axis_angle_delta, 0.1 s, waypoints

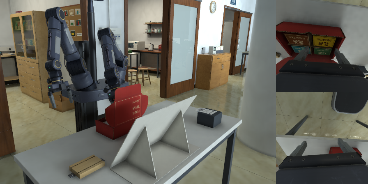R 236 -410 152, 25 5 -97, -18 98 0, 108. L 458 -153 102, 41 0 -91, -2 100 -1, 89. Base. Camera 1352 -969 538, -66 71 -26, 73 68 1

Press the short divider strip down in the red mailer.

right position: 0.0 0.0 0.0; rotation: 0.40 -0.15 0.91 0.4
left position: 1.8 -2.4 1.2; rotation: 0.74 -0.40 0.54 0.6
base: -0.1 0.0 0.0
